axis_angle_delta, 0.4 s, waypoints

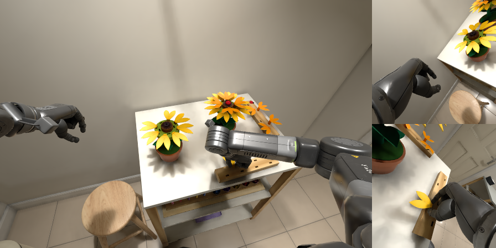R 380 -297 845, -5 1 -100, 4 -100 -1, 7, tips 15 31 125, 15 62 126, 7 44 74, -10 41 66, -22 39 59. L 476 204 1065, 9 -5 -99, -90 43 -10, 10, tips 15 -29 125, 15 -64 126, 7 -44 74, -10 -40 66, -22 -39 59. Base. Head -14 46. Camera 72 -20 1455, 67 -17 -72, -25 -97 0

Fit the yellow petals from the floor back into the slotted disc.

right position: 0.1 0.0 0.1; gripper: 0.0; thumb: 0.1 0.4 -0.1; index: 0.1 -0.6 -0.1; middle: 0.0 0.0 0.0; ring: 0.0 0.0 -0.1; little: 0.0 0.0 0.0
left position: 0.0 0.1 0.0; gripper: 0.9; thumb: 0.0 0.0 0.0; index: 0.0 -0.1 0.0; middle: 0.0 0.0 0.0; ring: 0.0 0.0 0.0; little: 0.0 0.0 0.0
base: 0.0 0.0 0.0
